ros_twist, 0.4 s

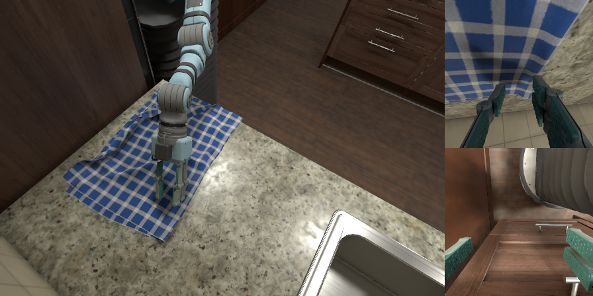R 222 -253 737, 0 0 -100, 0 100 0, 120. L 622 547 951, 60 31 -73, -29 94 17, 39. Camera 747 768 1527, -46 -28 -85, -57 82 3

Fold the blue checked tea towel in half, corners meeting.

right_twist: {linear: {x: 0.000, y: 0.000, z: 0.000}, angular: {x: 0.00, y: 0.00, z: 0.00}}
right_gripper: {position: 0.120}
left_twist: {linear: {x: -0.001, y: -0.004, z: -0.027}, angular: {x: 0.03, y: 0.01, z: 0.00}}
left_gripper: {position: 0.039}
